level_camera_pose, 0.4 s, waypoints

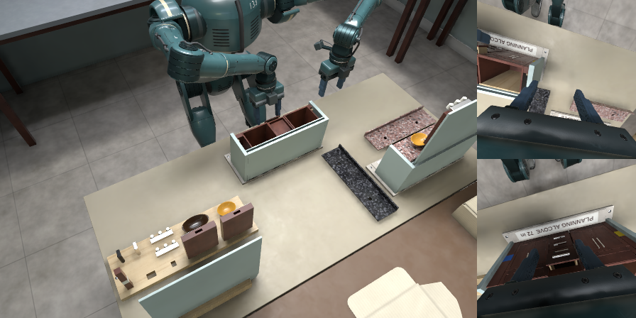R 105 904 847, 10 98 -19, 89 0 46, 71. L 323 828 911, 0 100 -1, 86 1 51, 71. Base. Camera 1039, 0 81 59, 100 0 0
R526726462510598481589500546071 L581707478500600499586501551071 B500500500

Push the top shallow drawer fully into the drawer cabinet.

R526726457510598481589500545071
